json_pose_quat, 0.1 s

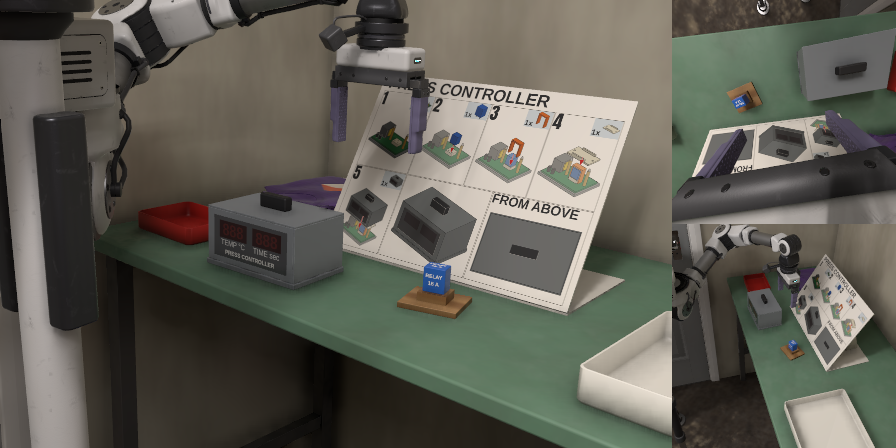R 655 -125 205, 0 0 -100, 0 100 0, 110. Base. Camera -283 -717 394, 79 55 -27, 58 -81 4
{"arm": {"position": [0.655, -0.125, 0.205], "rotation": [0.000, 0.000, 1.000, 0.000], "gripper": 0.110}, "base": [0.000, 0.000, 0.000]}

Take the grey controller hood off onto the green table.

{"arm": {"gripper": 0.070}}
